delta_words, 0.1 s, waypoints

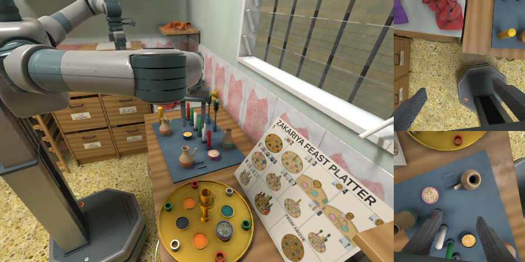R -15 453 701, 0 100 0, -99 0 13, 67. L -400 308 1082, 0 100 0, 51 0 -86, 128. Base. Camera 633, 0 57 82, 100 0 0

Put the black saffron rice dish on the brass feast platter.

R left 24 down 7 away 87 tipaway 1 L right 0 tipaway 0 B500500500
